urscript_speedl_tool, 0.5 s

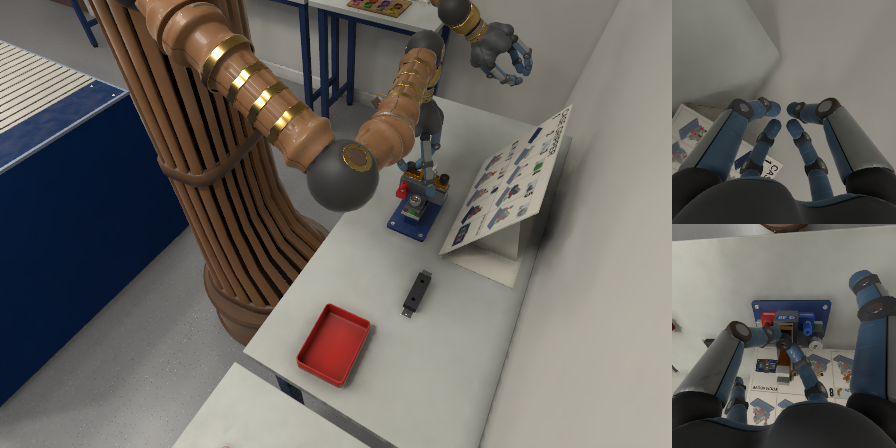R 195 687 757, 3 99 -15, 97 0 22, 18, tips 0 -19 178, 116 0 177, 0 18 179, -124 0 174. L 531 607 1054, 79 60 -8, 32 -29 90, 19, tips 0 19 179, 20 0 179, 0 -19 179, -19 0 179. Base. Camera 845, 0 78 63, 100 0 0

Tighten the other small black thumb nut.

speedl(in_tool([-0.002, -0.002, -0.001, -0.25, -0.01, -1.56]), a=5) # right
rq_move(222) # right
set_thumb([0.000, -0.018, 0.005]) # right
set_index([0.000, 0.000, 0.000]) # right
set_middle([0.003, 0.026, 0.009]) # right
set_ring([0.006, 0.000, 0.003]) # right
speedl(in_tool([0.000, 0.000, 0.000, 0.00, 0.00, 0.00]), a=5) # left
rq_move(230) # left
set_thumb([0.000, 0.000, 0.000]) # left
set_index([0.000, 0.000, 0.000]) # left
set_middle([0.000, 0.000, 0.000]) # left
set_ring([0.000, 0.000, 0.000]) # left
set_base([0.000, 0.000, 0.000])
